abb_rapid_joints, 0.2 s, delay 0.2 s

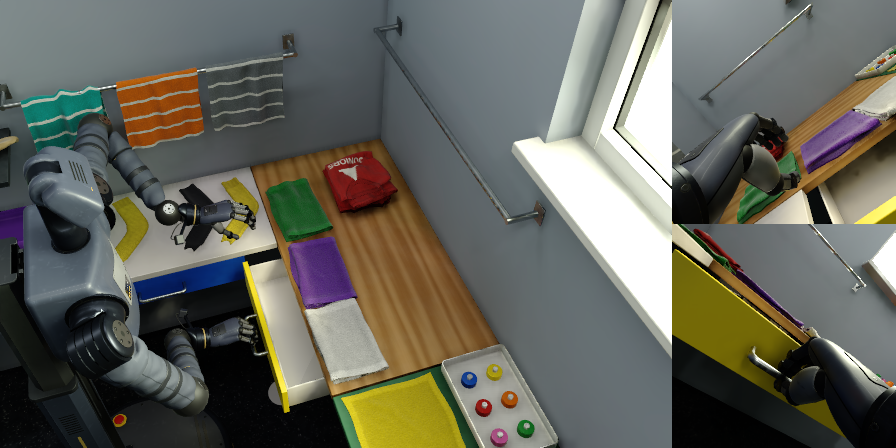R joints 24 0 -104 68 -51 -88 116, 396 80 713, 64 0 -77, 77 0 64, 0, tips 16 40 124, 22 54 125, 5 54 125, -12 58 121, -27 55 110. L joints 40 83 -89 133 -47 -49 116, 446 276 952, 60 -11 -79, -78 14 -61, 50, tips 15 -14 124, 21 -79 125, 4 -79 125, -12 -80 122, -27 -82 109. Torso joints 750. Base. Camera 289 -1091 2397, 21 66 -73, 95 -31 -1
T_ROB_R: MoveAbsJ [24.1,0.2,-104.5,68.4,-50.6,-87.7,115.6], vmax, fine, tool0;
T_ROB_R: g_MoveTo 0.0;
T_ROB_R: Set_thumb [16.0,39.7,123.6];
T_ROB_R: Set_index [22.4,54.5,124.6];
T_ROB_R: Set_middle [5.2,53.9,125.4];
T_ROB_R: Set_ring [-11.9,58.2,121.2];
T_ROB_R: Set_little [-27.2,55.0,109.7];
T_ROB_L: MoveAbsJ [40.2,83.0,-89.5,133.0,-46.7,-48.9,115.7], vmax, fine, tool0;
T_ROB_L: g_MoveTo 49.7;
T_ROB_L: Set_thumb [14.9,-14.4,124.2];
T_ROB_L: Set_index [21.2,-79.0,125.0];
T_ROB_L: Set_middle [4.0,-79.3,125.1];
T_ROB_L: Set_ring [-12.4,-80.0,121.7];
T_ROB_L: Set_little [-27.2,-81.7,109.1];
Set_torso [750.2];
Set_base [0.0,0.0,0.0];

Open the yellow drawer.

T_ROB_R: MoveAbsJ [24.0,0.5,-104.4,69.2,-50.7,-88.0,116.0], vmax, fine, tool0;
T_ROB_R: Set_thumb [20.7,76.6,101.8];
T_ROB_R: Set_index [19.7,35.9,115.3];
T_ROB_R: Set_middle [4.7,44.0,119.7];
T_ROB_R: Set_ring [-11.6,54.9,120.1];
T_ROB_R: Set_little [-26.7,50.3,108.1];
T_ROB_L: MoveAbsJ [40.2,83.0,-89.5,133.1,-46.8,-49.0,115.7], vmax, fine, tool0;
T_ROB_L: g_MoveTo 50.0;
T_ROB_L: Set_thumb [15.0,-14.2,124.2];
T_ROB_L: Set_index [21.2,-79.1,124.9];
T_ROB_L: Set_middle [4.0,-79.4,125.0];
T_ROB_L: Set_ring [-12.3,-80.1,121.7];
T_ROB_L: Set_little [-27.2,-81.9,109.1];
Set_base [-29.4,0.0,0.0];
